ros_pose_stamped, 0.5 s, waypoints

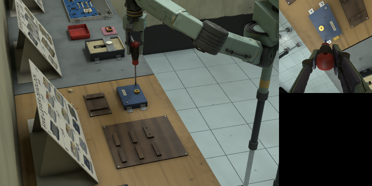R 704 -109 196, 0 0 -100, 90 -43 0, 31. Base. Camera 982 1520 1063, -15 -82 -55, -98 18 -1
pose: {position: {x: 0.7038, y: -0.1094, z: 0.1958}, orientation: {x: -0.845, y: -0.534, z: 0.000, w: 0.001}}
gripper: {position: 0.0309}
base: {forward: 0.0000, left: 0.0000, turn_left: 0.000}

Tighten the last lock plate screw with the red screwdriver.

pose: {position: {x: 0.7046, y: -0.1095, z: 0.1948}, orientation: {x: -0.988, y: -0.153, z: -0.001, w: 0.001}}
gripper: {position: 0.0219}
